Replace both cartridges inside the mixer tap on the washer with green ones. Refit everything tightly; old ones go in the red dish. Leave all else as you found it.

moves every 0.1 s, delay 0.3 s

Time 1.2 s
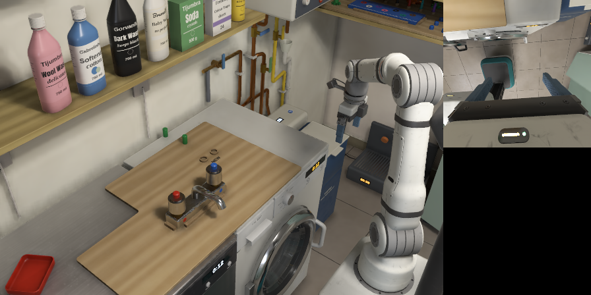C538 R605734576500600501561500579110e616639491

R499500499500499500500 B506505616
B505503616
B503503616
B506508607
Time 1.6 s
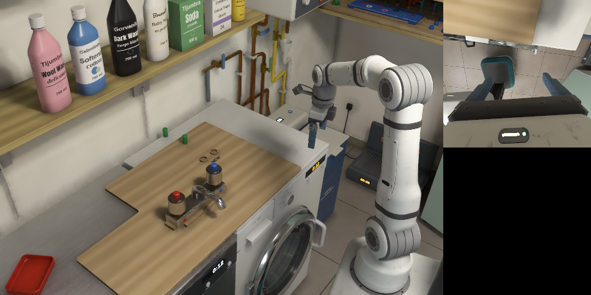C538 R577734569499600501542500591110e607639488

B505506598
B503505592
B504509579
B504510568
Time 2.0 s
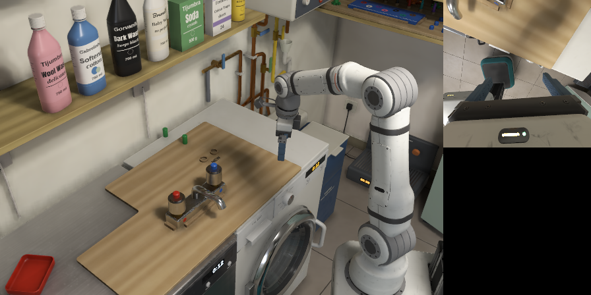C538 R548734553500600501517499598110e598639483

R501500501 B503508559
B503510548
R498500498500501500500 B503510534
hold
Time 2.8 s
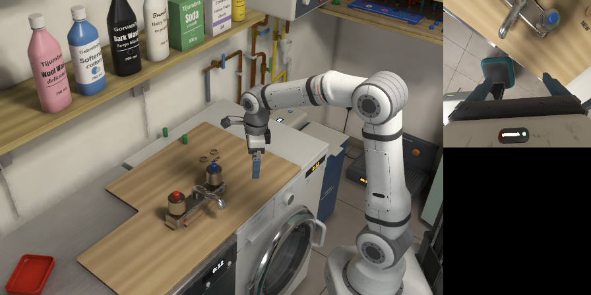C538 R527734534499600500494500600110e591639477

R501500501 B517509432
B521508412
R501500502 B524507393
B526505378
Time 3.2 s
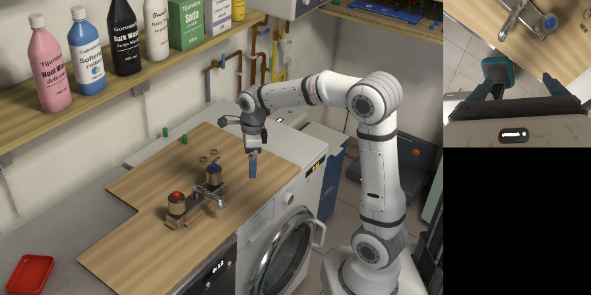C538 R525734536499600500496500600110e588639477

R501500501500501500500 B527504366
B529502360
B530501357
B530499357
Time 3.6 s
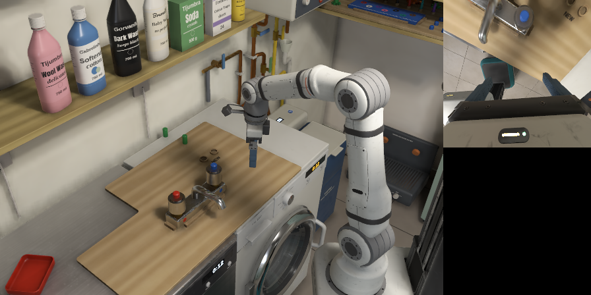C538 R529734550499600500511500599110e582639481

B531496361
B530495369
B525497380
B522495395
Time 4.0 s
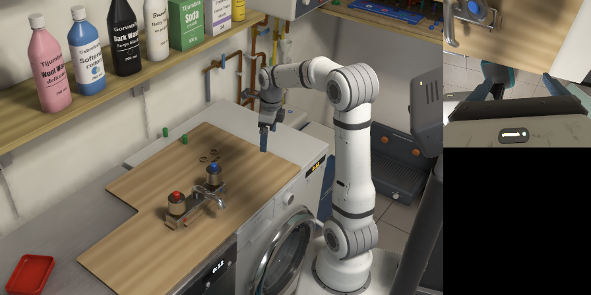C538 R543734568499600501535499594110e577639489

R500500501 B520491419
B513493437
R500497496 B509492454
B505489476
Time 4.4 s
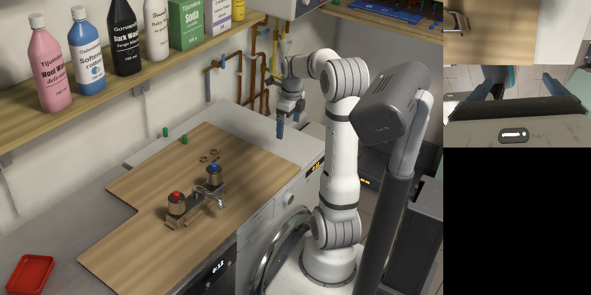C538 R560734583499600501557500583110e575639498

R499502503500499500500
R498500498
hold
hold
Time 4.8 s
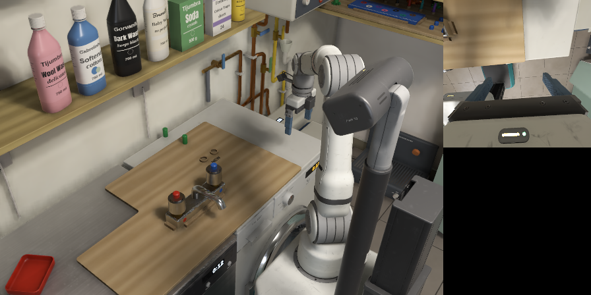C538 R568735588500600500564500577110e575639501

hold
hold
hold
hold
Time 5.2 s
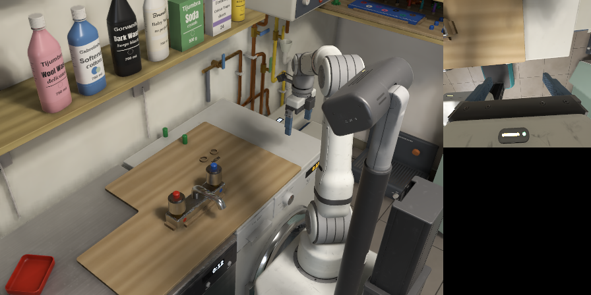C538 R567735587500600501564500577110e574639501

R491501496499501500460 B500500500
R481502492499502500460
R468504487499502499460
R459504484500502499460
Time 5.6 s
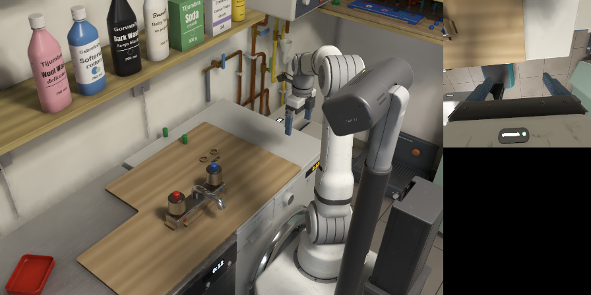C538 R567734587500600501564500577110e575639501

R451506481500502500460
R447506479500502501460
R445507478500502501460
R445507478500502500468
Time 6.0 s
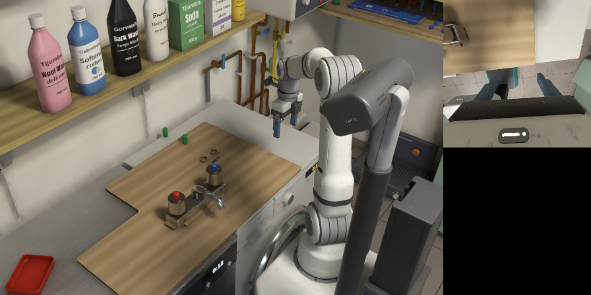C538 R554736581501600500566500575081e572639499

R445507478500502500500
R444507478
R444508478500502501500
R445508479500502501500
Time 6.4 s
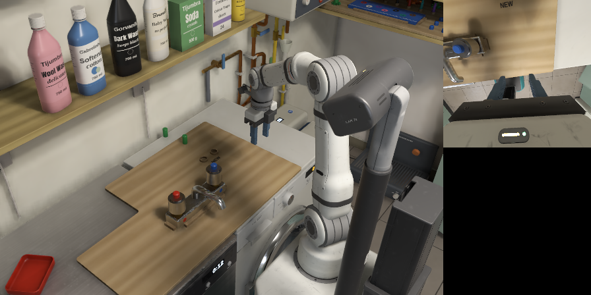C538 R532739572501600500568499573045e568639497

R449509481500502501500
R454508482500502501500
R464508486500502500500
R474507490500502500500
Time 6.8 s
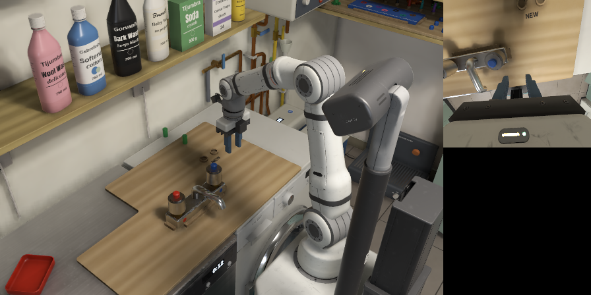C538 R509742563500600500570499571036e561640498

R487505495
R495502498
R500500500
hold
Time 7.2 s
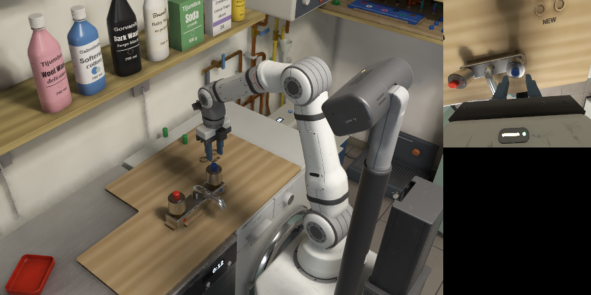C538 R496745558501600501572499569036e554642500

hold
hold
R501505500
R501511500499500501500
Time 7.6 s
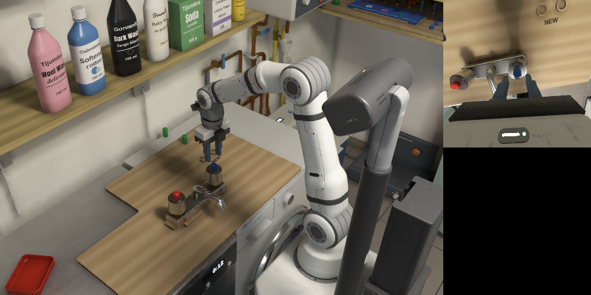C538 R496746558500600500572499569036e553642500

R501519500
R501522499
R500521499
R500516499
R500510500
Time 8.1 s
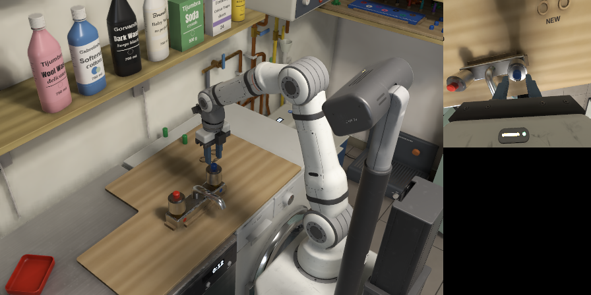C538 R496750558500600499572501569036e552643502

R500505500
hold
R500503500
hold
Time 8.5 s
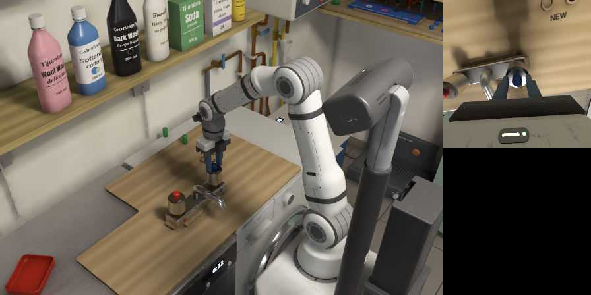C538 R496756557500600499572501569036e550644504

hold
R500500500
R500497500500500499464
hold
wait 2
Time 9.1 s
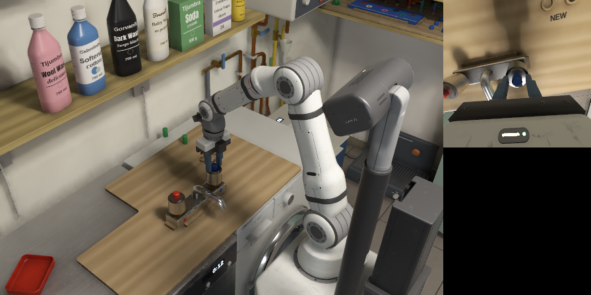C538 R496756557500600500572501569036e550644504

hold
hold
hold
hold
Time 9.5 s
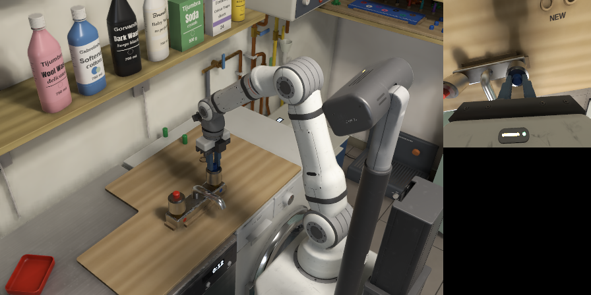C538 R496756557500600500572500569021e550644504

R500498500
R500497500
R500495500
R500493500
R501495500
R500495500
R500496500
R500497500
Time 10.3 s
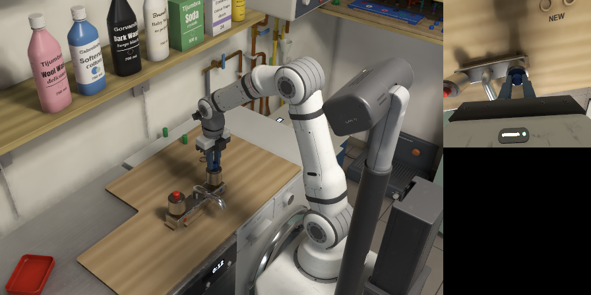C538 R496754557500600500572500569021e550643503

hold
hold
hold
R500498500
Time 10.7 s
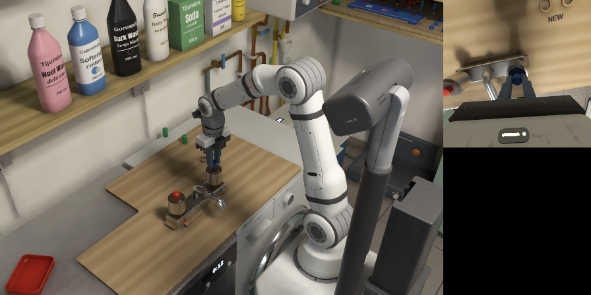C538 R496753558500600500572500569021e551643503

R502495500
R509491502
R519490505
R533496508
R542505511
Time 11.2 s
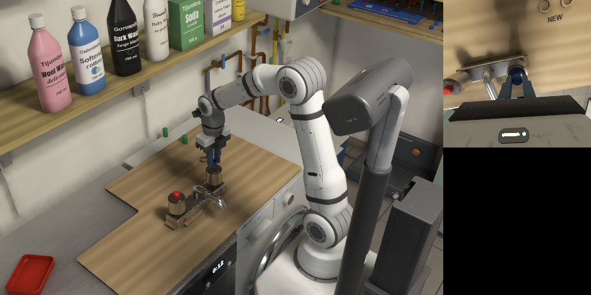C538 R496752558500600500572500569021e551643502

R545517511
R542526511
R535535509500500500500
R529540507
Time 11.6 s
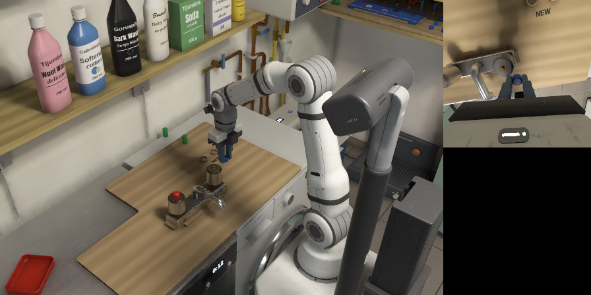C538 R508750561500600500572500569021e557641501

R521543505
R514543503
R507537502
R503529501
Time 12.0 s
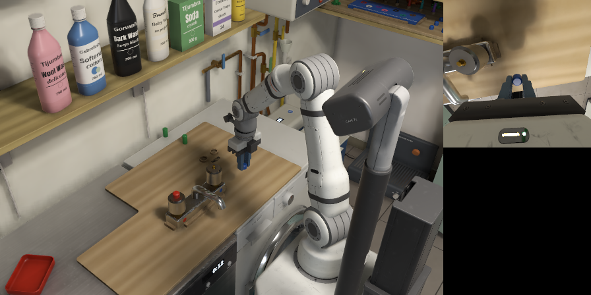C538 R523764565499600499572501569021e559642506

R501520500
R500514500
R500508500
R500504500500500500513
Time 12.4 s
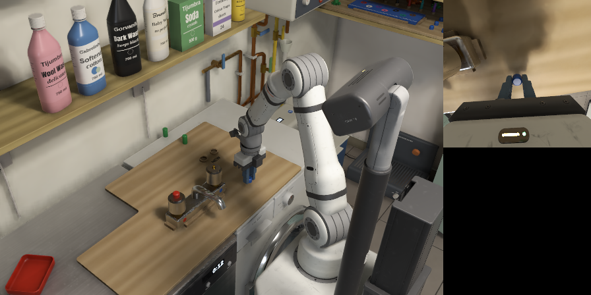C538 R527779566500600500572500569021e555647516

R500501500
hold
hold
hold
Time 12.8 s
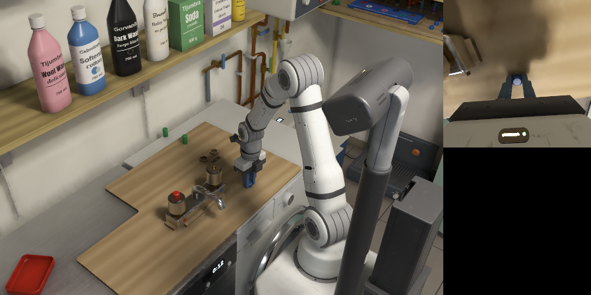C538 R527783566500600500572500569022e553649519

hold
R500497500
R500493500
R500488500
R500484499500499500535
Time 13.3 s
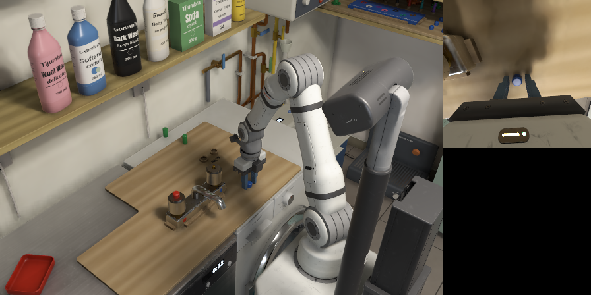C538 R527783566500600500572500569034e553649519

R499483498500493500500
R497482497500486500500
R493479494500482500500
R488476491500482500500
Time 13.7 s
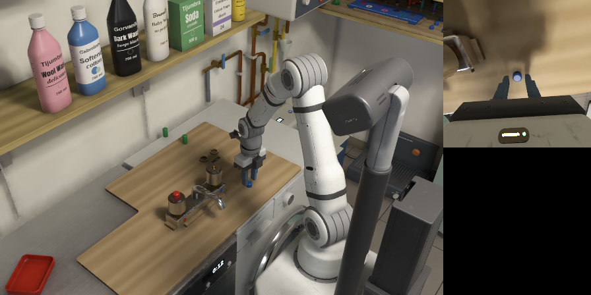C538 R526778566500600500571500570038e555647516

R484475489500482500500
R482476489500481500500
R480478490499481500500
R478479490499482500500
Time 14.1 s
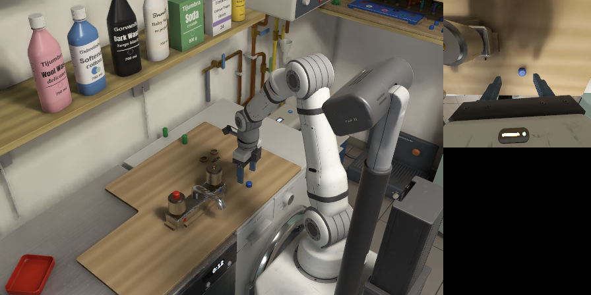C538 R523769563500600500553500585069e557644509

R476480492500482500500
R475481493500482500500
R474482495500482500500
R473484498500482500500
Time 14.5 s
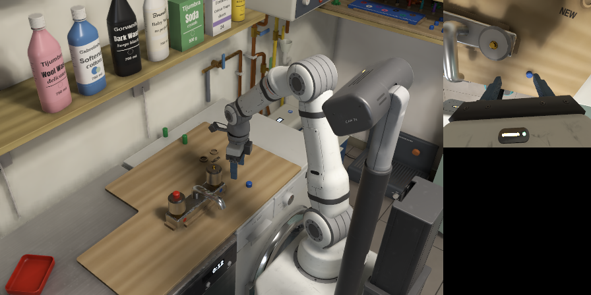C538 R515760558500600500529500596069e557642503

R473487500500481501500
R474490501499481501500
R479497502499482500500
R485505503500483500500
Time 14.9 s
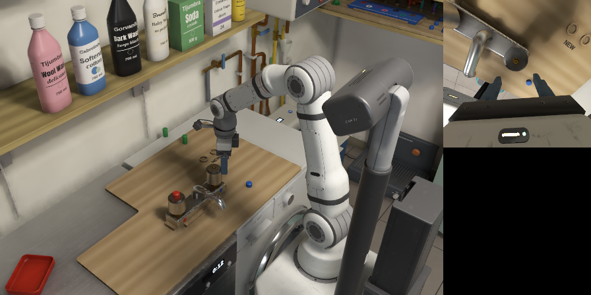C538 R504753557501600500503500600069e556641500

R493515502500489500500
R498522500
R500524500
R500521500
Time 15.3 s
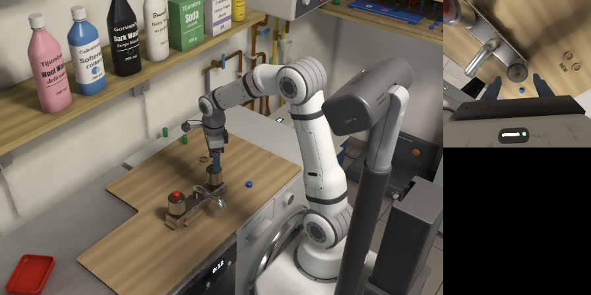C538 R496753558500600500478500598069e551643502

R501515500
R501511500
hold
hold
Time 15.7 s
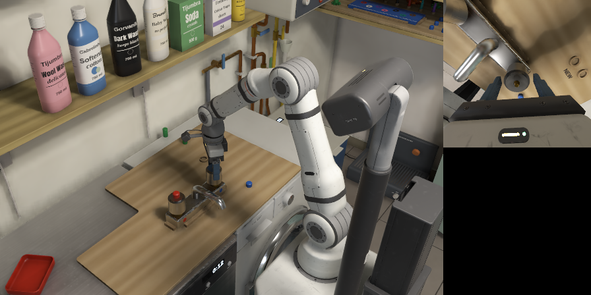C538 R496762558500600500477500597069e547645506

hold
R500500500500500500460
R500500500500500500460
R500500500500500500460
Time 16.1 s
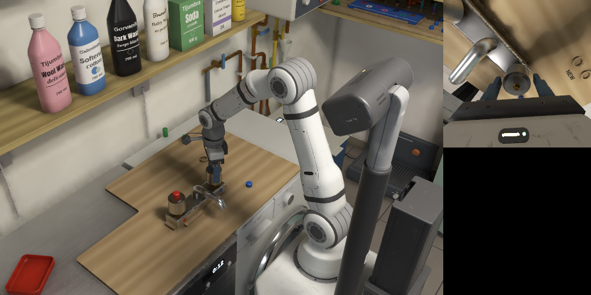C538 R496764558500600500477500597069e546646507

R500499499500500500460
R500499500500500500490
R500499500500500500490
R500499500500500500490
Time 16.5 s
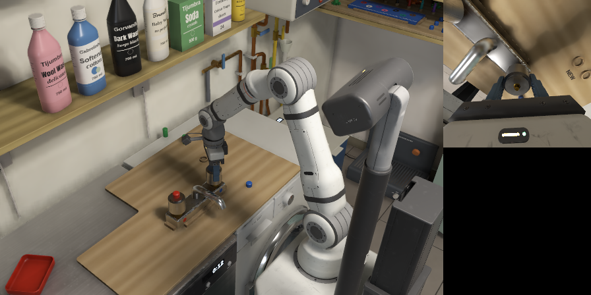C538 R496764558500600500477500597053e546646507

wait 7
R500498500
hold
hold
R500496500500514500500
R500494500500529500500
R500493500501545500500
R500492500501555500500
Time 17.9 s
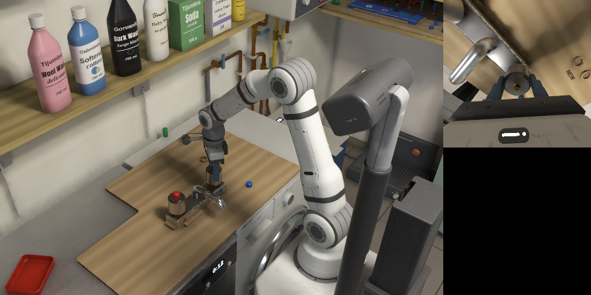C538 R496764558500600500478501598053e546646507

R500491500501560500500
R500492500501562500500
R500492500501562500500
R500492500500562500500
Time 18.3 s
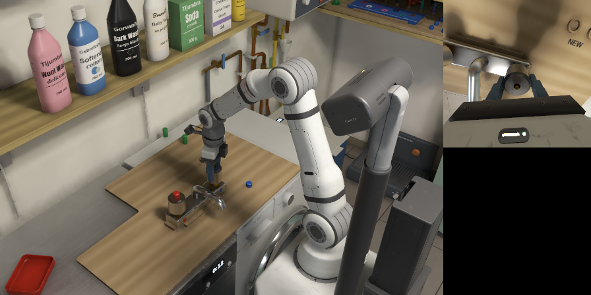C538 R496763558500600500542500591053e547646507

R500492500500562500500
R501493501501561500500
R501494501501561500500
R500493501501562500500
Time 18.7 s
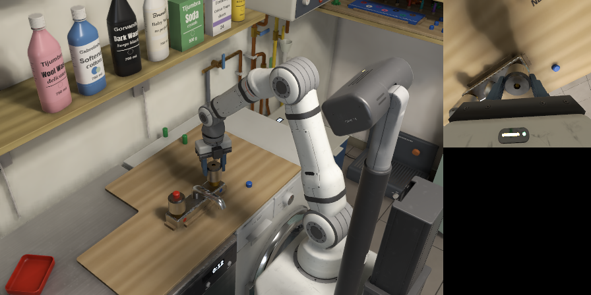C538 R496761557500600500596500527053e548645506

R501493501500562500500
R501492500500562500500
R501492501501562500500
R501492501501562499500
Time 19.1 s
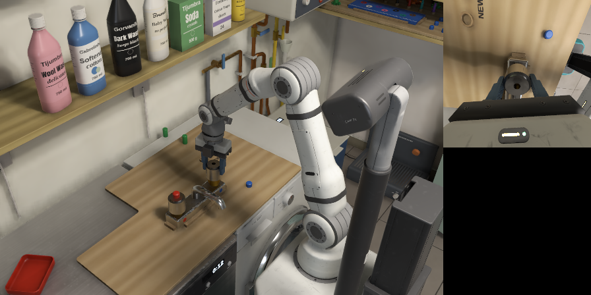C538 R496760557500600500583500445053e548645505

R501492501501561500500
R501492501501559500500
R501492500500550500500
R501495499500537499500
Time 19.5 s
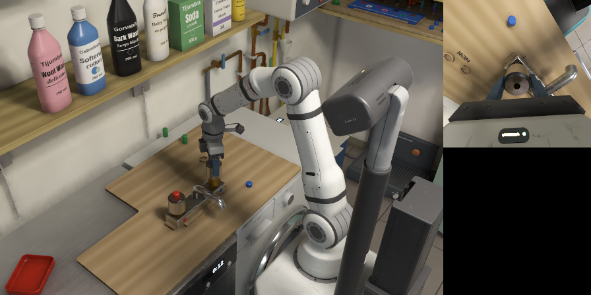C538 R496758558500600500513500401053e549644505

R500497500500520499500
R500498499500507500500
hold
hold
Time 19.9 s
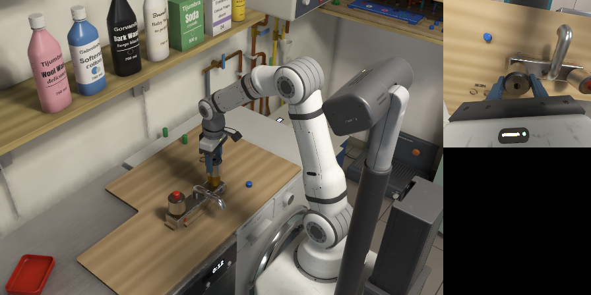C538 R496755558500600500452500412053e550644504

hold
hold
hold
R500500500
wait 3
R500495500
R500488500
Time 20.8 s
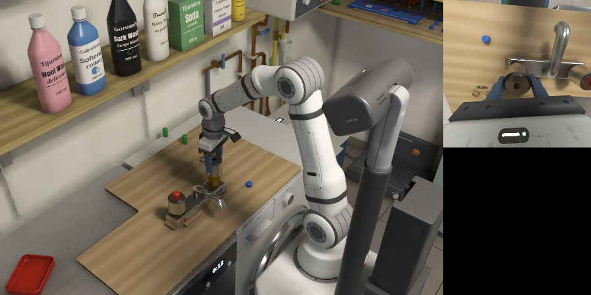C538 R496755558500600500450500413053e550644503

R501478500
R502473500
R509476502
R517484504
R530496502
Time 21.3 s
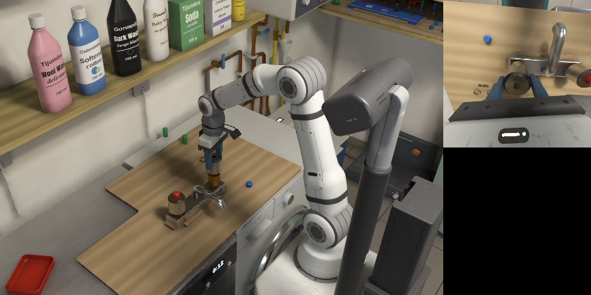C538 R496751558500600500450500413053e552643502

R538506496
R536519486
R528528479
R518536476
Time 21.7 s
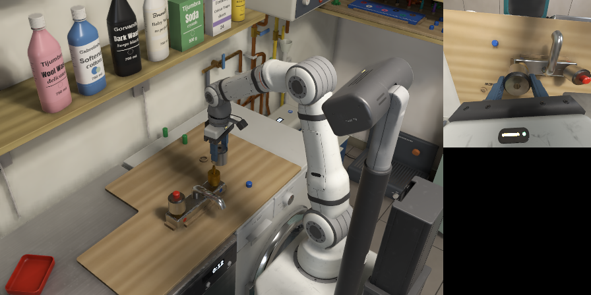C538 R503744559500600500450500413053e557640498

R511540477
R506542482
R503541487
R501535492
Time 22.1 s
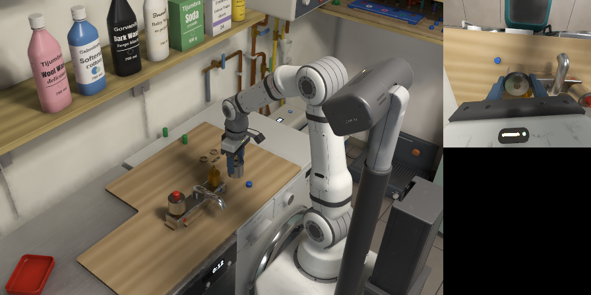C538 R515755552500600500450500414053e562639495

R500527496
R500518499
R500512499
R500507500
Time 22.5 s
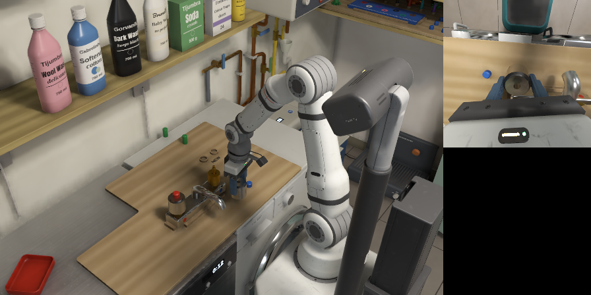C538 R516771546500600500450500414053e556641501

R500505500500500500514
hold
hold
hold
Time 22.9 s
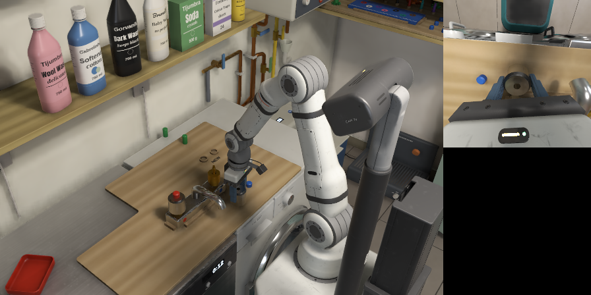C538 R516777546500600500450500414053e552643504

hold
hold
hold
hold
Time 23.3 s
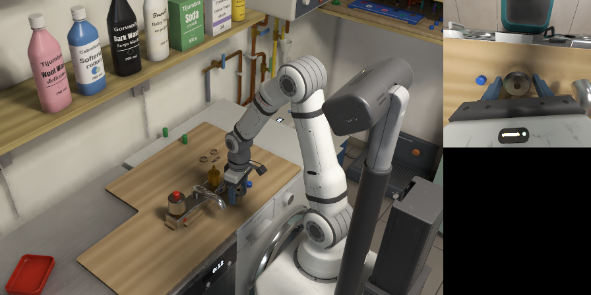C538 R516778546500600500450500414067e552643505

R500494500
R500487500
R500478500
R499473500500500500488
R495472503
R489474507
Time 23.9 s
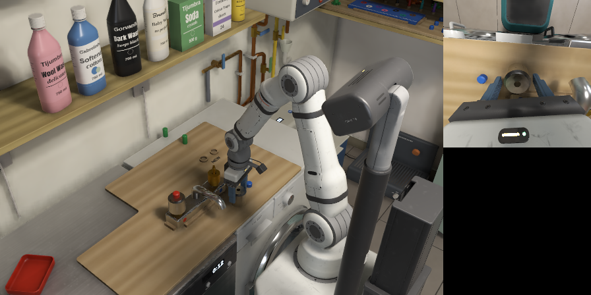C538 R516775546500600500450500414067e553643503

R479476513
R470476518
R465480521
R465486521
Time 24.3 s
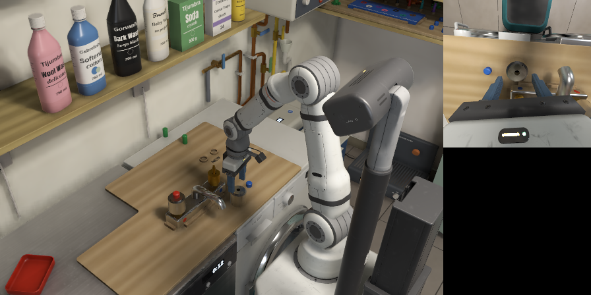C538 R514765547500600500450500414058e558640498

R472497517
R481507512
R491517506
R496522502
